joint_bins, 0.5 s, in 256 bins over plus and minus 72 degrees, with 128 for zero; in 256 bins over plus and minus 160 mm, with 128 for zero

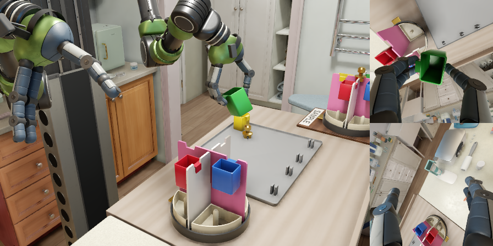R joints 30 18 120 43 -75 119, 631 -432 443, 65 -21 -73, -68 -59 -44, 126, tips 0 -75 146, 12 74 147, -12 74 147. L joints -29 26 97 -50 -107 -107, 601 43 314, 20 3 -98, 44 89 12, 49, tips 0 33 145, 12 -33 146, -12 -33 146. Torso joints 826. Base. Camera 1049 -656 629, -60 68 -43, 76 65 -3

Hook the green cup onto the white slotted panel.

128 128 128 128 128 128 255 128 128 128 128 128 128 128 128 128 127 140 104 140 143 89 70 128 128 128 128 128 128 128 128 128 128 128 128 128
